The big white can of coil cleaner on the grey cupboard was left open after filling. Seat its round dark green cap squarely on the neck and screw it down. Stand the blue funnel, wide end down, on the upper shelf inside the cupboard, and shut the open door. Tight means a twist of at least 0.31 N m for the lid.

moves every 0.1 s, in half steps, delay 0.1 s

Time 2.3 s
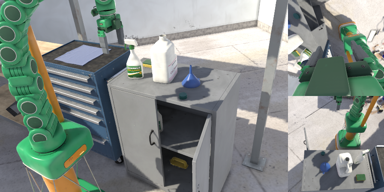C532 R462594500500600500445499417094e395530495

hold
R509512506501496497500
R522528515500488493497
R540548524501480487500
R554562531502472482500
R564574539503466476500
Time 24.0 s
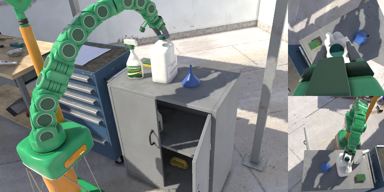C532 R521629620538587531564500423066e441567557

R502498499500500500500
R500498500500500500460
R499500498500500500460
R499500498500500500460
R498500501500500500460
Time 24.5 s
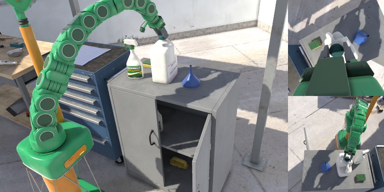C532 R521629620539587532563500423046e441567557

R500500500500500500490
R500502500500508500490
R502506499500520500490
R503510498500532500500
R503514498500542500500
R503516498501548502500
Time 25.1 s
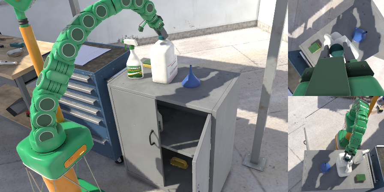C532 R521629619545587522546500411046e439569561

R503516498500550500500
R502516499502544499500
R499500503500484500500
hold
hold
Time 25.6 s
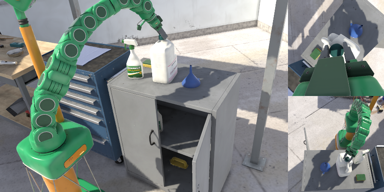C532 R522629619547587517535500406046e438570563

hold
hold
R498508501501502502500
R499516503501506502500
R499516503501514502500
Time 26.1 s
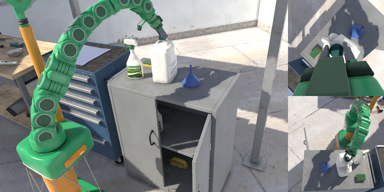C532 R522629619547586517535500406046e438570563

R498518501501522502500
hold
R499518503501508502500
hold
hold
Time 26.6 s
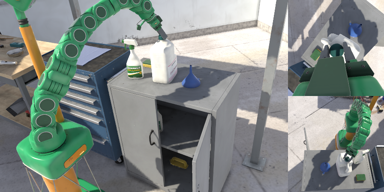C532 R522629619549586513527500404046e438571565

R498508501501500502520
R497498499500498500500
R496478493500496500500
R496452483502492499505
R502436467504484495500
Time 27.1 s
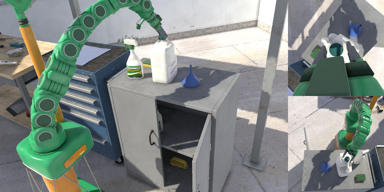C532 R521624617548586515531500405066e437568562

R516434449506478491496
R539458424507470488500
R557490408507464488497
R564512401507464488500
R563524403508464487497
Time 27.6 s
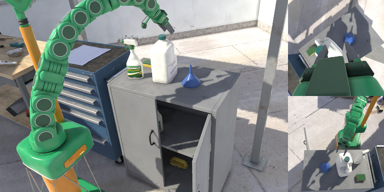C532 R532617597549580535556501417059e440558540

R558546409508466487500
R554566419507470488500
R540594438504476492500
R530608451506480494496
R518618469504486495500
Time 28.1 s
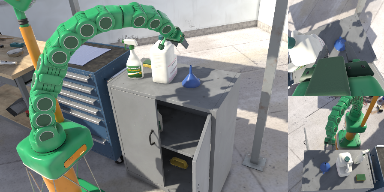C532 R545637577544573553576501435052e456569514

R511620481501490497500
R507608488501494497500
R503596491502494499500
R501576494
R503554493499498498500
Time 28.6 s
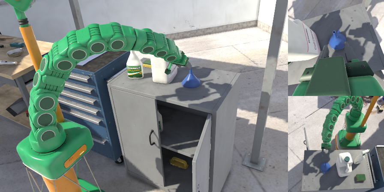C532 R547664574542571557580501440052e465586507

R502534496
R501518497
R500506500500500500500
hold
hold
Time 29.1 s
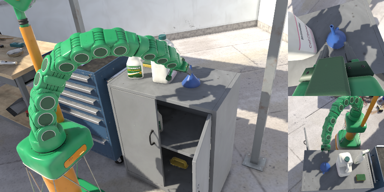C532 R547670574542571557581500441052e466589507

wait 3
R501498497
hold
R502500499
hold
hold
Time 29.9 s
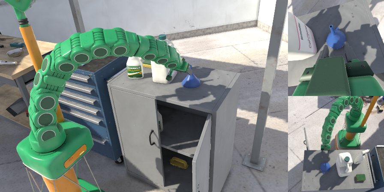C532 R547670573542571557581500441052e467589507

R507504510500500500497
R514510522
R520514535500500500496
R526518543500500500496
R530524550
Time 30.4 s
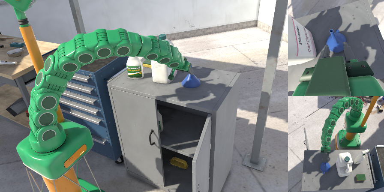C532 R551672580541571557581500441045e470593514

R534526552502502499500
R530520545
R523516535501502497497
R519510526
R512506518
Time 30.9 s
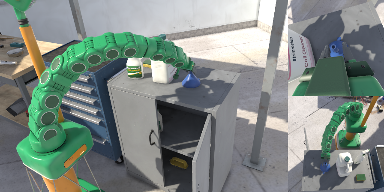C532 R559678591542571557580500441042e475601526

R504504509
hold
R500498500
R500498500500500500475
hold
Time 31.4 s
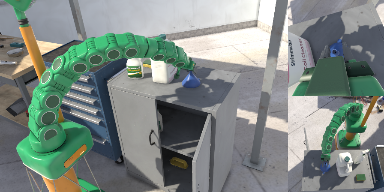C532 R559678592542570557580500440036e475602527

R500500500
hold
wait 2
R497478495500500500496
R491454487
R481442467499502503500
